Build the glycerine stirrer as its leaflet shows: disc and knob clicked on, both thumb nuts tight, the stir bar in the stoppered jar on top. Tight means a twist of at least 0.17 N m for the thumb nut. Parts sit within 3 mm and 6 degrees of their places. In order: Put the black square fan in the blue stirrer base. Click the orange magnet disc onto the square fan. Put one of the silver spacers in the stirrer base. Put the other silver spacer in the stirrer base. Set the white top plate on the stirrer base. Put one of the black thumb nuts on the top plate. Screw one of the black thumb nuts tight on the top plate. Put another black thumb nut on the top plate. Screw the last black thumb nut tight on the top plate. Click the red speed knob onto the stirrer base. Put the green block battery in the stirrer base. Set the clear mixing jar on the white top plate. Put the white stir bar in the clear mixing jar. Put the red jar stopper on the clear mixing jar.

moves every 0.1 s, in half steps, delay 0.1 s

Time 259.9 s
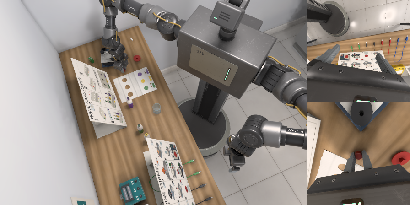C565 R429831469500600500541500591021e432711507 L565754305500600500498500400110e621659292

R482422537500460500500
R474432553500448500500
R468450565500440500500
R462470574502436499500
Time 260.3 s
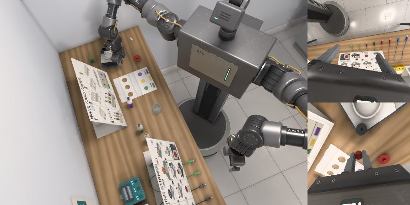C565 R425815477500600500514500599021e445702519 L566754305500600500498500400110e620659292

R458480579500436500500
R458488582500436500500
R458494582500436500500e515486511
R460500578500436500500e510490507
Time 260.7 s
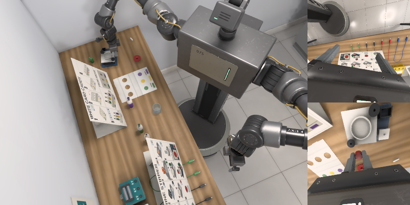C565 R418811491500600500474500597021e449698522 L565754305500600500498500400110e620659292

R462504574500436500500e499494498
R467516568501438502500e489500491
R471526555501442502500e485504489
R481538536501460502500
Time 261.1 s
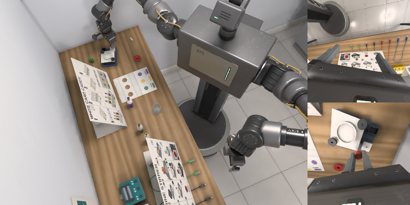C565 R410813506501600500436500576021e449697522 L566754305500600500498500400110e620658292

R491542519500478500500
R497528507
hold
hold
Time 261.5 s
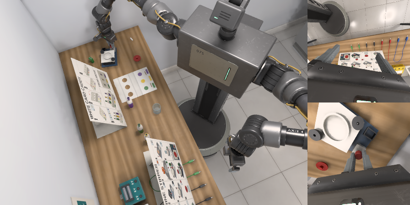C565 R408820511501600500422501562021e445700519 L565754305500600500498500400110e620659292

hold
hold
R499510498
R499520498
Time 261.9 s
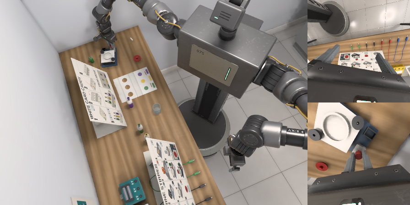C565 R408820511500600500422500562021e445700519 L566754305500600500498500400110e620659292

R499524498
R500520500
R499524498500498503500
R499526498
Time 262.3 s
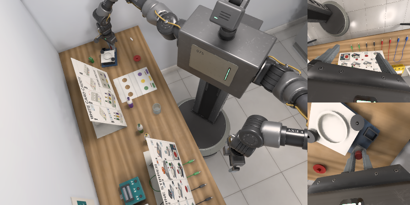C565 R408825511500600500422500563021e442703517 L566754305500600500498500400110e620659292

R499520498
hold
hold
hold
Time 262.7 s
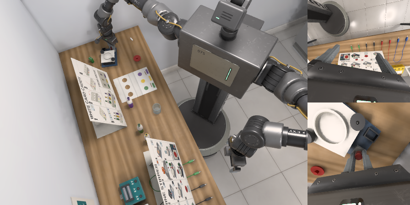C565 R408826511499600500422499562021e441703517 L566754305500600500498500400110e620659292

hold
R499510498
R499504498
R499498498
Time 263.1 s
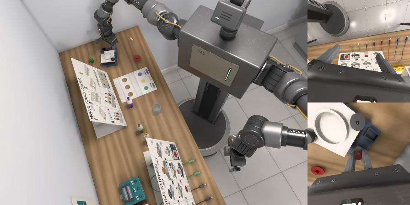C565 R408826511499600500422499562021e442703517 L566754305500600500498500400110e620659292

R499494498
R499492498
hold
hold
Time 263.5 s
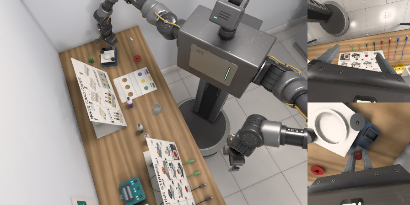C565 R408825512500600500421500562021e442703517 L565754305500600500498500400110e620659292

hold
R500494497500500500515
hold
hold
hold
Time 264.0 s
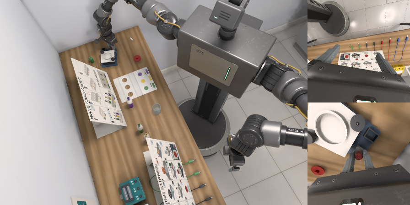C565 R407825511500600500421499562036e442703517 L565754305500600500498500400110e620659292

R501486502500502500500
R498464501499504498500
R488450494500518500500e523484518
R472450481500540500500
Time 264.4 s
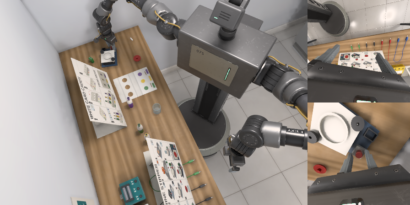C565 R407820511500600500423500564036e445700519 L565754305500600500498500400110e620659292

R456460470500558500500
R447474467500564500500
R442484463500568500500
R440488464500568500500
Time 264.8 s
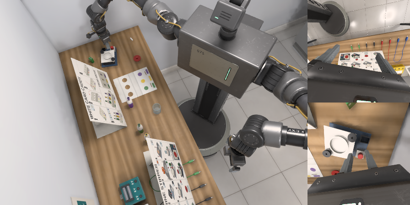C565 R398813505499600500454500589036e442702517 L566754305500600500498500400110e620659292

R443490465500566500500
R443492465500566500500
R442494463500566500500
R442496463500566500500
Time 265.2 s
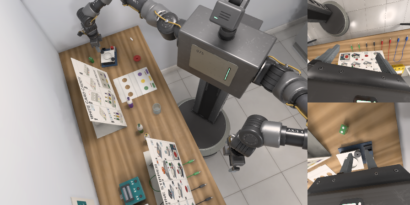C565 R388811499500600500494500600036e437705512 L566754305500600500498500400110e620659292

R444500466500566500500
R448504468500566500500
R457514474501554502500
R472528481501538502500
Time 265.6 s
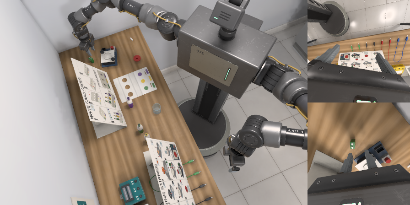C565 R375811491500600500545500589036e427711500 L565754305500600500498500400110e620659292

R487530492500520500500
R495516496500508500500
R498504501
hold
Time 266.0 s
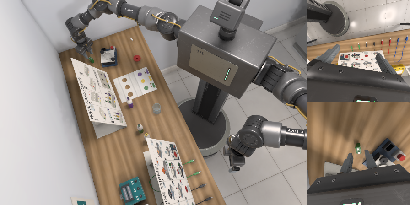C565 R372815490500600500556500583036e425713496 L565754305500600500498500400110e620659292

hold
R502522499
R502546499500498500500
R500556500
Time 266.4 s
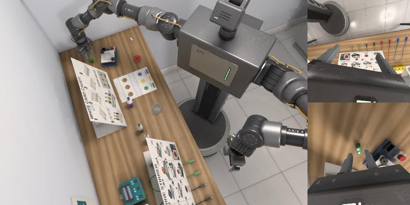C565 R372818490500600500556500583036e424715494 L566754305500600500498500400110e620659292

R498548501
R500530500
hold
hold
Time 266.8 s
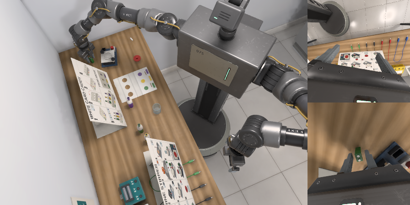C565 R372827490500600500555500583036e422718491 L565754305500600500498500400110e620659292

hold
hold
R500500500500500500464
hold
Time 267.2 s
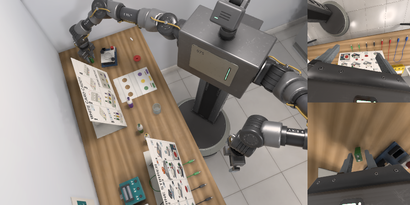C565 R372827490500600500555500583036e422718491 L566754305500600500498500400110e620659292

hold
hold
hold
R500500500
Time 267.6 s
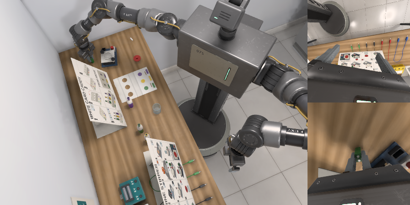C565 R372827490500600500555500583017e422718491 L566754305500600500498500400110e620659292

hold
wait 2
R501476502
R504448502500506500500
R513422515500522500500
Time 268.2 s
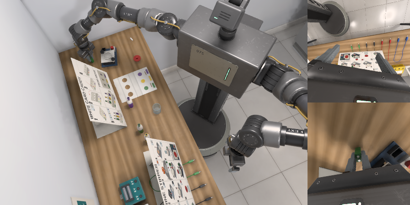C565 R372824490500600500555500583016e423717492 L565754305500600500498500400110e620659292

R528416529500540500500
R542426546500554500500e547466572
R553446553500562500500e555476574
R558474557499564498500e555486567
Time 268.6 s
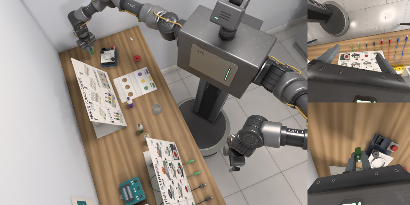C565 R378808496499600500577500563016e430709504 L566754305500600500498500400110e620659292

R557496560500564497500e548492554
R553520553499562498500e541502544
R543538540500556500500
R529550524500538500500
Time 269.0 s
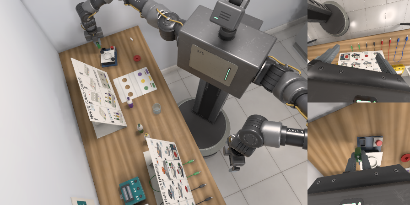C565 R389809507500600500597500524016e440707516 L566754305500600500498500400110e620659292

R514550512500518500500
R502530503
R500512500
hold
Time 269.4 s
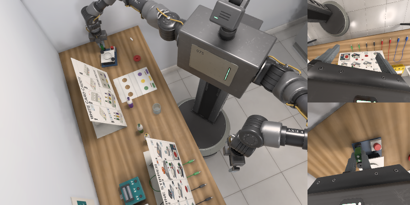C565 R392817510500600500599500511016e441710516 L565754305500600500498500400110e620659292

hold
hold
hold
R500506497513500515500
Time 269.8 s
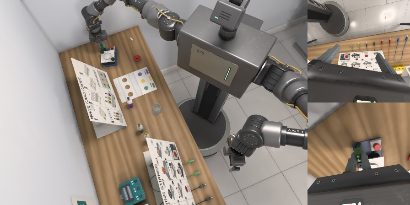C565 R392817510500600500599500512016e441710516 L566754305500600500498500400110e620658292

R502510496523500528500
R502508496517500524500
R503506498
R503506498
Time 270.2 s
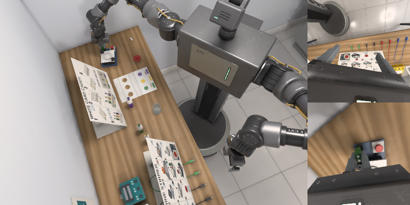C565 R392819509486598511598512512016e444709519 L566754305500600500498500400110e620658292

R505506497499500498500
R502506499492500489500
R498506501485500479500
R497508502483500480500
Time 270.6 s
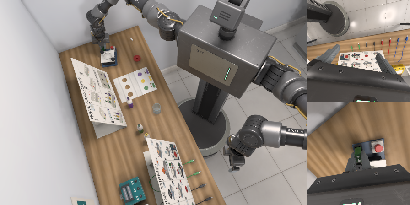C565 R393820509493600506599506512016e442710517 L566754305500600500498500400110e620658292

R498508501488500486500
R498510501495500493500
R498512501
R500512500
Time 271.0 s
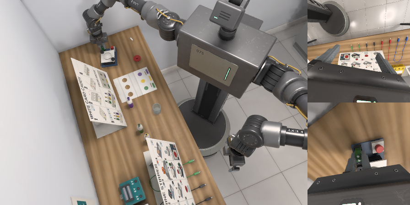C565 R392822509500600500599500512016e439711514 L565754305500600500498500400110e620659292

R500512500
R500508500
hold
hold
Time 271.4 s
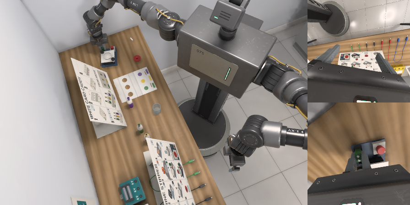C565 R392824509500600500599500512016e438711513 L566754305500600500498500400110e620658292

R500502500500500500540
R500502500499500498540
R500502500500500500540
R500502500500500500540
R500502500500500500540
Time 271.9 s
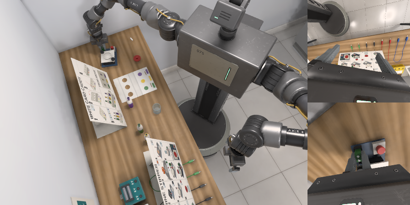C565 R392824509500600500599500511016e438711513 L566754305500600500498500400110e620659292

R500502500500500500540
R500502500500500500540
R500500500500500500539
hold
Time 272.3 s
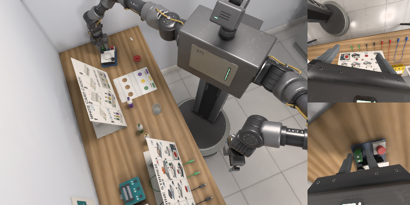C565 R392825509500600500599500511054e437711513 L565754305500600500498500400110e620659292

hold
R500494500
R500474500e514500517
R504450495
